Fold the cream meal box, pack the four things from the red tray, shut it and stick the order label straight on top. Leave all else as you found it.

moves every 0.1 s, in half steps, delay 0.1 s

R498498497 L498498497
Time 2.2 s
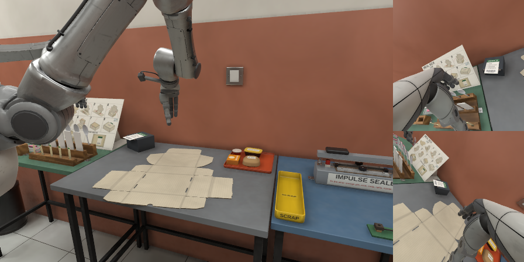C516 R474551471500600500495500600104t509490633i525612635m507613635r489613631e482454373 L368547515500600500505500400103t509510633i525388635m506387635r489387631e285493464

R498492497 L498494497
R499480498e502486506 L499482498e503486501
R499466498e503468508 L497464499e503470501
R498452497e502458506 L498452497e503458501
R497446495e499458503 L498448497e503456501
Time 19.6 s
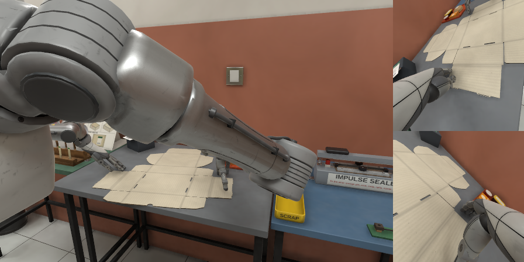C516 R524613462500600491503509600104t507477626i525626626m506626626r489627623e542550356 L394614481482598488420478444040t530396601i528346607m504332607r481344605e311542426

Li501498496m501504505
R498512494m500501502 L498508497i501498496
R496508483 L498504489i502498495
R492504467491502501500m500501502 L497500481m500505506
R488500450492504503500 L494496473496504505500i501499496m501506507
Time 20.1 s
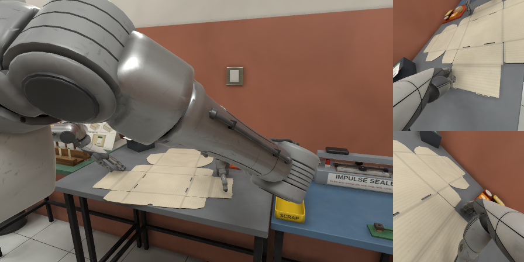C516 R524613460500600491504509600104t507477626i525626626m506631625r489627623e542551354 L394614480482598488420478444041t530396601i529345604m503331606r481344605e310543426

R482498437494506502500m501493504 L488494467496506505500i500499500
R477500429496508501500m501492504e516504456 L485496459496508505500i499500502m503507508
R477502426496508501500m501493503e515506454 L481500457498510504500i499502503
R477504426494508502500m501493502e510510453 L481500457498512504500i499501502m503506506
R475504426494508502500i500500501e507512452 L481502457497512502500m502506506
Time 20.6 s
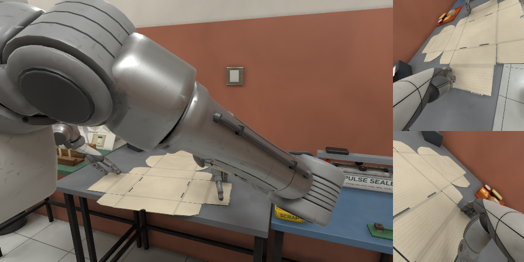C516 R519613443499600490510510599104t507477626i525626626m507629627r489627623e547553341 L391613471480597489417477450040t530396601i529345604m504334610r481344605e305541423

R475504426496510501500m500493501e505510453 L480502458497512502500
R476504427496510501500 L481502460497512502500
R478504431496508501500m500494501 L484502465498510504500
R481504438497506502500 L488502472498508504500
R483504446497506502500 L492502481
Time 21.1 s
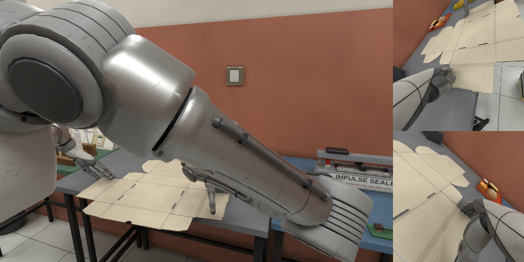C516 R513613425499600490518510598104t507477626i525626627m507625627r489627623e548556327 L387613462479597491412477458039t530396601i529345605m504335611r481344605e298538418

R486504457496506501500i500500499
R492504474m499497501 Lm502504505
hold
Lm502504504
Lm502504504
R498498497497498502500m500497501 L500498500
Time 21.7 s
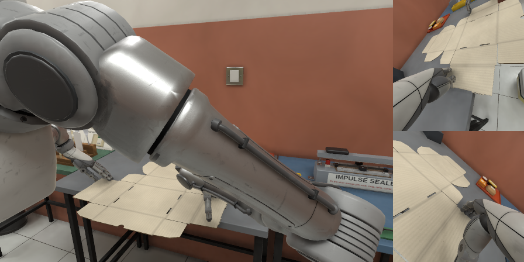C516 R510613418498599490521510597104t507477626i525626626m507625627r489627623e548558320 L386613461479597491412477459040t530396601i529345605m505335611r481344605e297537418

R483474504498490501500m500498501 L506480520498504501500m502503504
R461454514501478502500m500498501 L513464542501506494500
R425464517504458502500m500502500 L521470560506508484500m499499499
R393488513506440501500m500503499 L528490570508512476500m498497497
R381500512508434502500 L531502575509514470500m498497496
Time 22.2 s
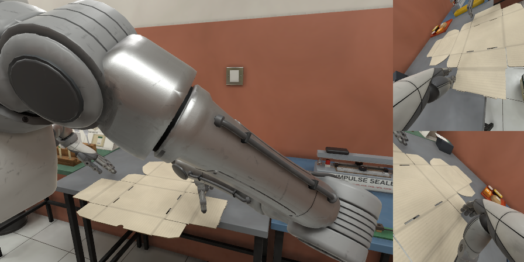C516 R501606421499600491503509600104t507477626i525626626m506624628r489627623e549556325 L389608469485599493409483462038t530396601i529345605m506338614r481344605e299535421

R380504510509434503500e487500557 L532506577511514469500
R390512508509440503500 L533514574513514472500
R405524508508448504500 L530526564510512479500
R442538503505468504500 L522540536505508489500
R480544499506488501500 L511546509502504499500
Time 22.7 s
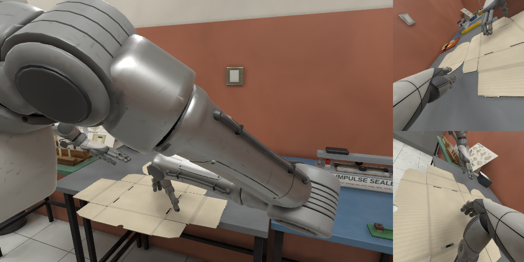C516 R471609424501600499448502585104t507477626i525626626m506626627r489627623e545557339 L399612490510600502404510475040t530396601i529345605m505335610r481344605e308539427

R496530493517498496500 L505528497501502502500
R498512489527500490500 L502508496
R498512489533500488500 L501500497
R499512491536500488500t500499500
R501512490537502487500
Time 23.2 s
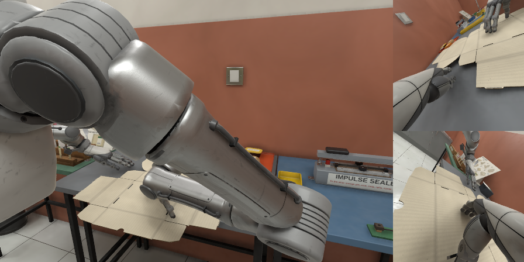C516 R468614424507598517442490581104t507476626i525626626m506626626r489627623e540565332 L400619491510599502403511477040t530396601i529345605m505335610r481344605e313543427

R502514492536502488500m501500501 L507500500502502499500
R503514493522500493500 L535506498502514492500
Rt500501500 L566514495502528484500
R504512499 L584518497503536479500
L588516499502540477500
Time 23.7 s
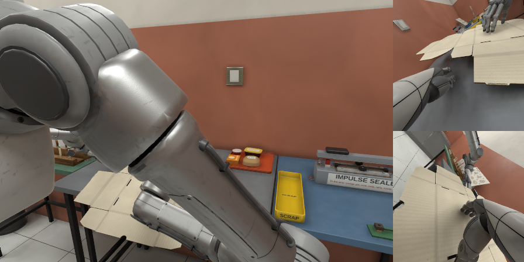C516 R468614424516591539441478577104t507475626i525626626m506627627r489627623e533574320 L408620491517599502402517488040t530396601i529345605m505335610r481344605e319546429

Rt500501500 L587508497498540479500
R504512502499500503500 L580504495498536487500
R505512504487500509500 L550500496500522493500
R506512506474500515500 L515500497501508497500
R506514508467500515500m501497502 L500500500
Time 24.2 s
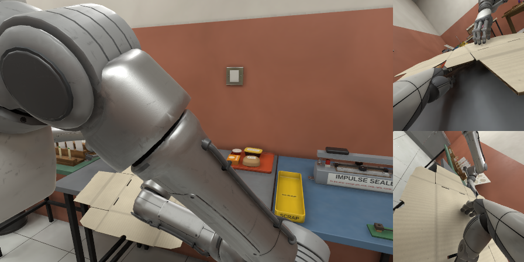C516 R468614424515593534441480579104t507476626i525626626m507628626r489627623e534572323 L429623490532595493407532519040t530396601i529345605m505335610r481344605e344553434

R504514507464500514500
R504516507462502515500m501496502 L505500497500506500500i500503503
R505516504464502514500m501496503 L509496492500514500500i500500499m500499499
R504516502477500508500e513470537 L504480485501518502500i501501501
L497462478503522505500i502498498
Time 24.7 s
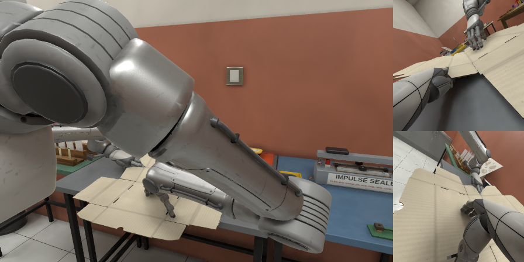C516 R468614425501600505443497582104t507477626i525626626m507628626r489627623e542561338 L430623489531595491408533524038t530396601i527348609m504335611r481344605e347553435

R501516494m501497503 L493452471504522509500i503497497e482470517
R501516494494500499500 L491454468506522513500i505495494e478466517
Rt500499500m501496503 L490458466508520516500i505494492
L487460463509514521500i506494492
L486464457509508521500i504497496
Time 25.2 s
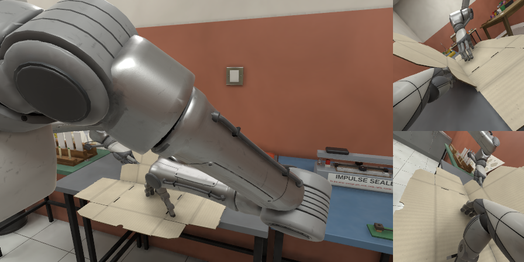C516 R468614425500600502443498582104t507476626i525626626m506627627r489627623e543559339 L427614483521597491412523541039t530396601i528346606m504334610r481344605e341546438

L482474454508502519500i503499498
L480484456508500516500
Rt500501500 L482490459506500513500i504500498
L490494473
Rm500497502 L495498489501500502500i505499498
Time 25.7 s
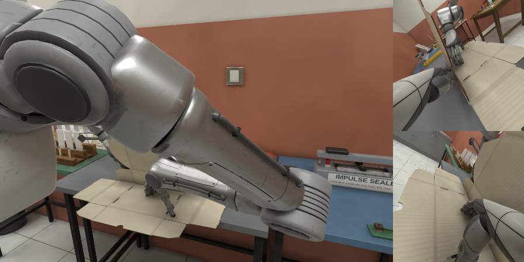C516 R468614425500600502443498582104t507475626i525626626m507626627r489627623e543559339 L422607472504600498410505544040t530396601i528345603m504334610r481344605e330539438

Li505497496
Rm499496502
L502502503499504498500
L512510528495506489500i504499499
L524518554490506478500i503500501
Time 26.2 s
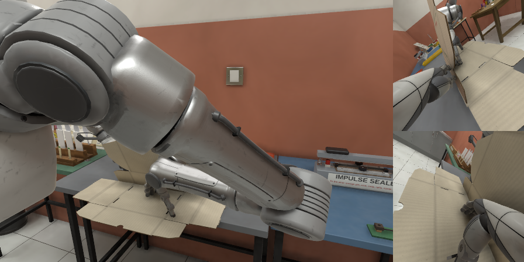C516 R468614425500600502443499582104t507476626i525626626m507627627r489627623e543559339 L421607472503600498410504544041t530396601i530343600m504334610r481344605e329539438

L525528556488500474500i501501502
L522536543489492476500i500502503
L515540533492486481500i500502504
Rm499495503 L510538527496482486500i499503504
L507534522498482489500i498504505
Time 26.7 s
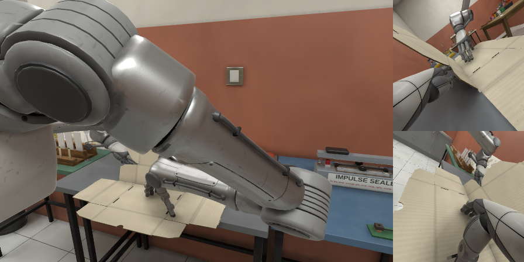C516 R468614425500600502443499582104t507476626i525626626m507627627r489627623e543559339 L428615484525596488412527539041t530396601i532343602m504334610r481344605e343548438

L497530514499484496500i498502502
L456518505503484508500e457500493
L412506498507484517500i499499499e408484489
L391494484507482522500i500499499
L396484470506480523500
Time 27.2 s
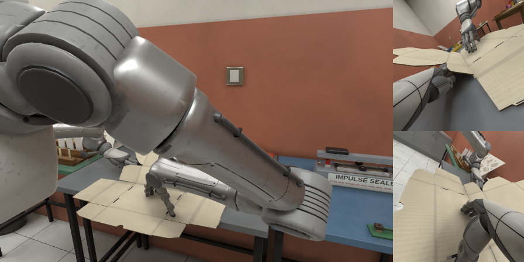C516 R468614425500600502443499582104t507476626i525626626m507627627r489627623e543559340 L419622487524597493406525524039t530396601i529346605m504334610r481344605e336549435

L428470457503486515500
L466458448503496508500
L491454446501502504500
L502456446499504503500i501499499
L520464451e483478499
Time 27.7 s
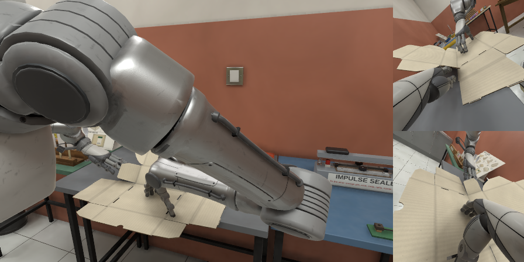C516 R468614425500600502443498582104t507476626i525626626m506627627r489627623e543559339 L403613476512599499402512515039t530396601i528346605m504334610r481344605e311540428

Rm500495503 L539470455
L557482462499502498500
L554492469
L506500470
L450502468i500501500m501499498
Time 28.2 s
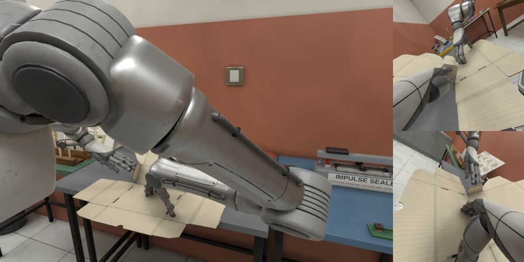C516 R468614425500600502443498582104t507476626i525626626m507627627r489627623e543559339 L413607465511599498402512517039t530396601i529344604m504335611r481344605e311538429

L413504467501500497500m501499499
Rm499494503 L402502464498498494500
L397502465498496494500
L404502468498496494500m500501501
L439502480
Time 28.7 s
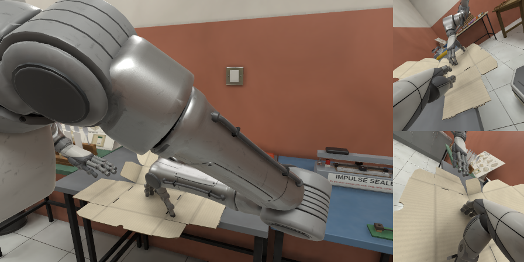C516 R468614425500600502443498582104t507476626i525626626m506627627r489627623e543559339 L392608456515599498402515515040t530396601i529346604m505334609r481344605e293531417

hold
L501500502498500501500
hold
R502514496492504498500t500497499i500502499m500496501r500502499 L499500488500498500500
R497506495481512493500m500497501 L492514441500494493500e474490472
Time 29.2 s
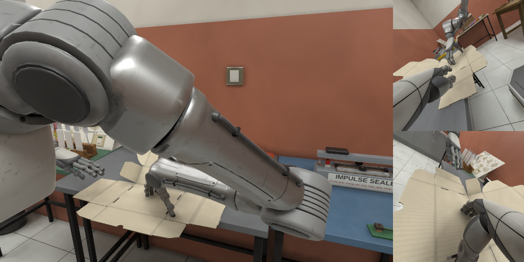C516 R468614425500600502443498582104t507476626i525626626m506627627r489627623e543559339 L384608453517599498402517514039t530396601i529345604m505335610r481344605e288528412

R489496495468520488500t500497499 L483528391498488487500
R485488496461524485500 L480534369499486484500
R483486497458524484500t500499500m499497503 L480534365499486481500
R483486499458524484500 L482534365499486481500
R484488501458524484500m500497503 L488536366501486483500
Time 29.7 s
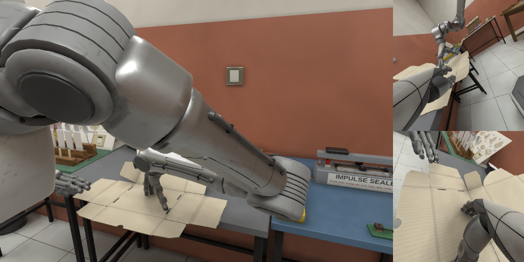C516 R465610424506598479457521588104t507474625i525628625m506628625r489628622e538558352 L381615427529596500404529504039t530396601i529345604m505335610r481344605e277526397

R483488504458524484500 L508546375499486484500
R483490504458524484500 L532554390499488484500
R484490506458524484500 L557562419501492487500
R486492504462524487500 L577564446501496490500
R493498500473514492500m501496503 L587560469500496493500
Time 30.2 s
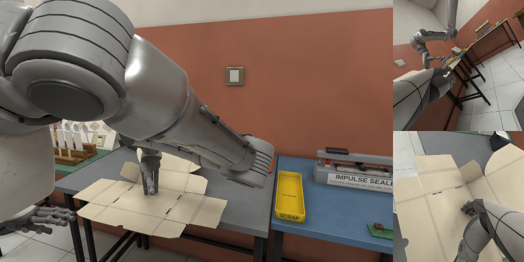C516 R460604426510585448481553583104t507473626i525628625m506629625r489628622e527553372 L386628396543590504410543493039t530396601i529345604m505335610r481344605e275544369

L587548486501494494500
R503506491492502498500 L577526511501494497500
Rm501499501 L564500532500494500500
Rm501501500 L544468526501496504500
R501508494i499498501m500501499 L527442508500498507500e533528445
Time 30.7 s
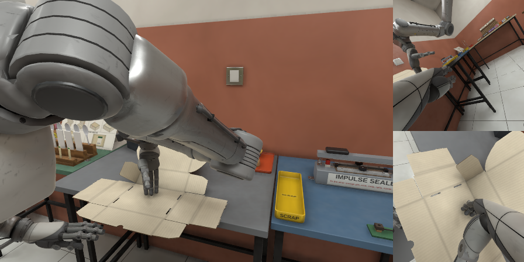C516 R458602426509580440489561579104t507473626i525630624m507625628r489628622e523551377 L408638396546588505412547488039t530396601i529345604m505335610r481344605e292570355

Ri499498501m500503499 L514428507501500509500r500499499e524518460
Rm500503498 L509422518499502513500r500498498e518514488
Rm500504498 L512428536498502516500
L513440552499504517500r500497497
Rm500503499 L515450559501504519500r498497496
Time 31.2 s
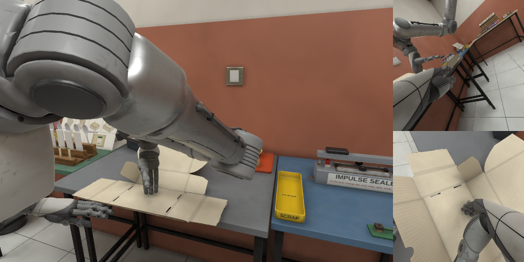C516 R458602426508580441488560579104t507473626i524629624m507626626r489628622e523551377 L412621401537593504408537488039t530396601i529345604m505335610r483346608e299576349

Ri501498502m501503499 L517456561499502517500r496495493
Rm501503499 L512470540499500510500r495494492
L504486514499500503500r494494493
Ri501496502 Lr494497496
Ri502496502 Lr493498498
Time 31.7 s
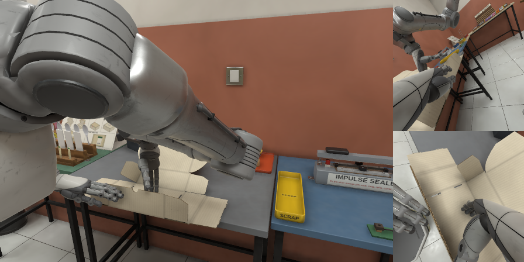C516 R458602427508580440489560579104t507473626i524629625m507628625r489628622e523551377 L414613413525597503404525490039t530396601i529345604m505335610r486344605e304578364

R502510492494500499500i502495502 Lr493498498
R503516486506500501500m500501500 Lr492498498
R504522478518500502500i501496502 Lr491497497
R505524475524500503500i501497501m500502501 L502498499
R504526478525500505500 Lr493498497
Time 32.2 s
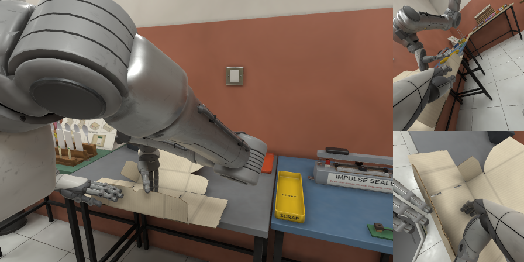C516 R459604425507585448488552585104t507473626i526626626m507629624r489628622e526554372 L414613413525597503404526491039t530396601i529345604m505335610r481343604e304578365

R506528479525500505500i500501499m500500502 Lr495499498
R505528482524500503500i499503499m500499502 L494500502498500501500
R503522486511500502500i499503499 L451500509499510510500r497499498
Rm500497502 L406502517501520519500r498500499e422424556
Rm500495503 L386502528499524524500r499501501e417404567
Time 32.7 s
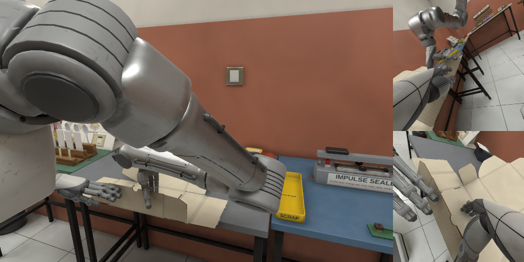C516 R459609423504596472486528595104t507473626i525627625m506632624r489628622e531560359 L410613413523597502403523494039t530396601i529345604m505335610r478341602e300575367

Rm501495503 L389498535499526527500r501501502e433400576
Rt500501500m501494503 L409490555502530535500r504502503e464410598
L436488574504532538500e499432614
Rm501493504 L483490583502524525500e528468604
Rm502492504 L524496583499516510500e549500585
